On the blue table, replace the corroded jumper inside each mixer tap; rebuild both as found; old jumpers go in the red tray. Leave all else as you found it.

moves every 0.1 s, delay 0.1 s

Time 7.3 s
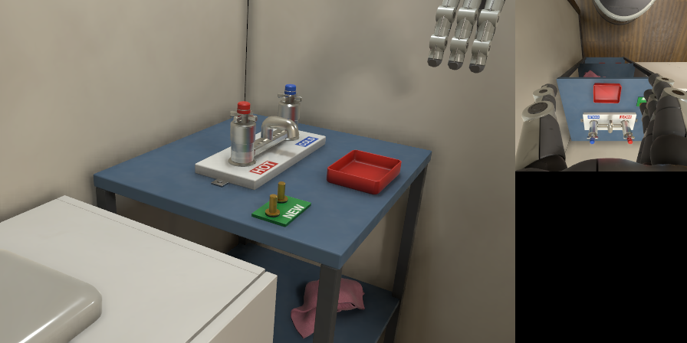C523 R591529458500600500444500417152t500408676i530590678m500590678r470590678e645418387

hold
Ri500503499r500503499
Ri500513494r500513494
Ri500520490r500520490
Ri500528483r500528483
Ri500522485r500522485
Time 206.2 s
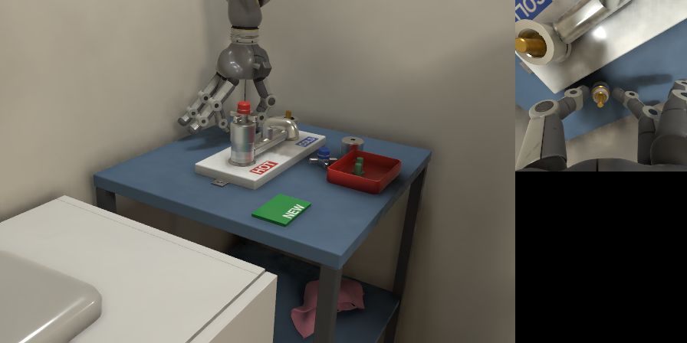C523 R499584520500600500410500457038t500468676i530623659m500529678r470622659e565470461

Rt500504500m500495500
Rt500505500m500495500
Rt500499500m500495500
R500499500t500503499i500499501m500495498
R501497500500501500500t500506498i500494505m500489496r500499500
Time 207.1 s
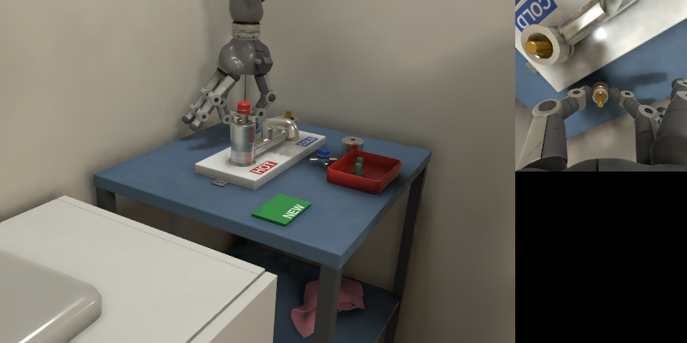C523 R500581520500600500410500457026t500473675i530619661m500522678r470615665e566467460

R530464491500508500500i500492505r500496503
R536465488500509499500i500492505r500492505
R536472488500509499500i500492505r500493504
R532481489499508500500i500492505r500497501
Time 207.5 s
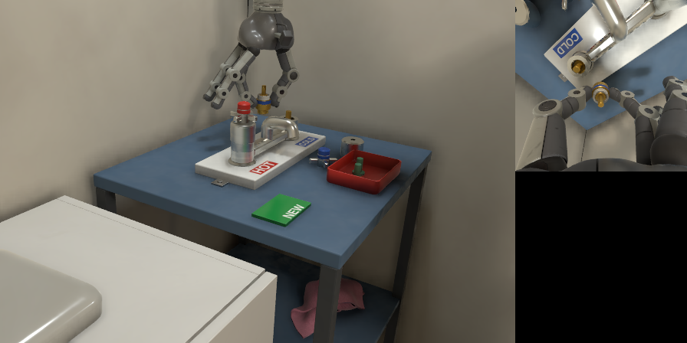C523 R510568516499600501406500467026t500473675i530609668m500522678r470610669e576449455

R524492492499505500500i500492505r500498501
R516500495499502499500i500492504r500496502
R508504497r500494503
R503505499
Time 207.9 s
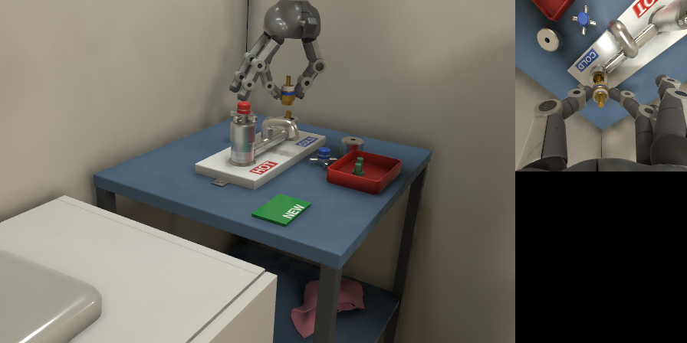C523 R523561511499600501403500476026t500473675i530599675m500522678r470603673e582439451

Ri500498501r500496502
hold
Rr500497501
hold
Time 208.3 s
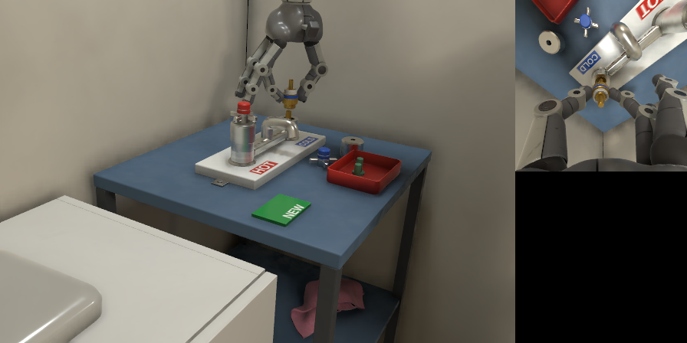C523 R524563511500600500403500476026t500473675i530595676m500522678r470596676e582440452

hold
R500501500
R499504500
R499509500
R500513500
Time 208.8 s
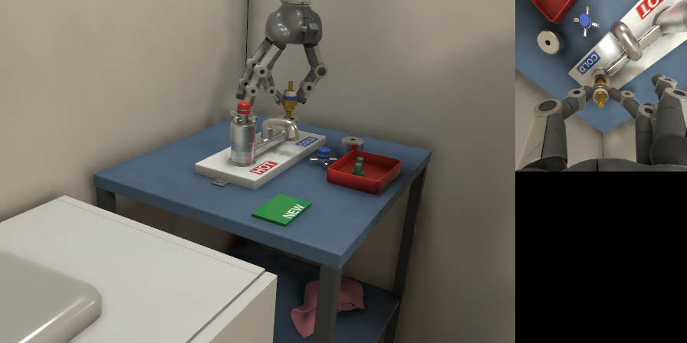C523 R524564511500600500403500476026t500473675i530595676m500522678r470595676e582440452

R501513500
R500509500
R500505500
R500503500
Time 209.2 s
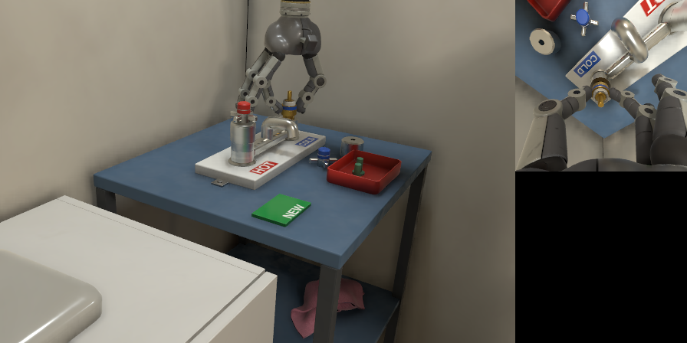C523 R524569511500600500403500476026t500473675i530595676m500522678r470595676e581443453

hold
hold
R500500500501512500500
R500500500500525500500
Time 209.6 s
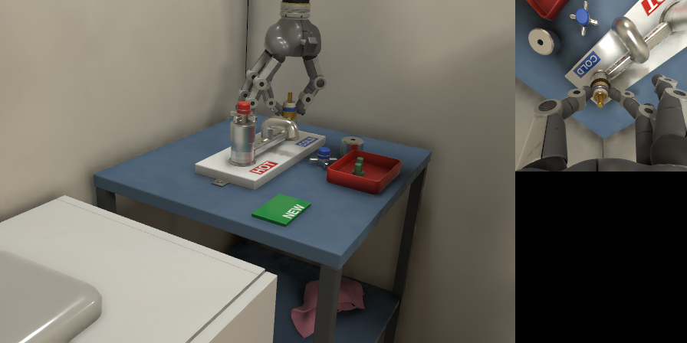C523 R524570511500600500403500476026t500473675i530595676m500522678r470595676e581443454

R500500500500537500500
R500500500500545500500
R500500500500549500500
R500500500500550500500
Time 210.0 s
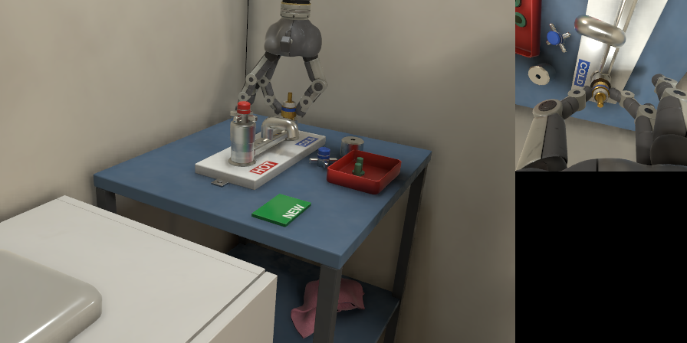C523 R524570511500600500404500528026t500473675i530595676m500522678r470595676e577443451

R500500500500550500500
R500500500500550500500
R500500500500550500500
R500500499500550500500
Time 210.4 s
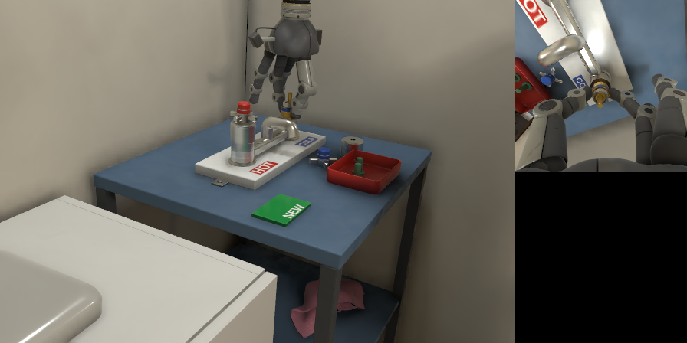C523 R524570511500600500459500591026t500473675i530595676m500522678r470595676e571443446

R500500499500549500500
R500500500500549500500
R500500500500550500500
R500500500500550500500
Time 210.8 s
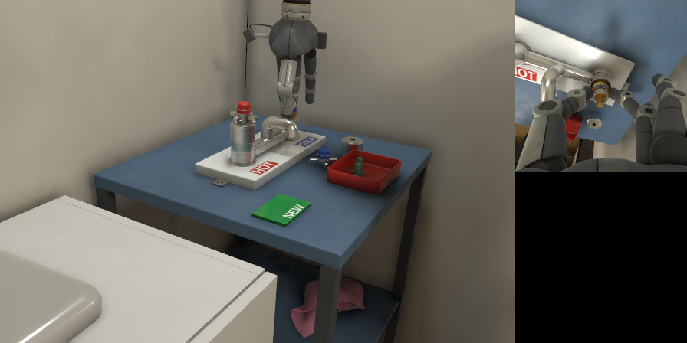C523 R524570511500600500533500594026t500473675i530595676m500522678r470595676e565444441

R500500500500550500500
R500500500500549500500
R500500500500549500500
R500500500501550500500
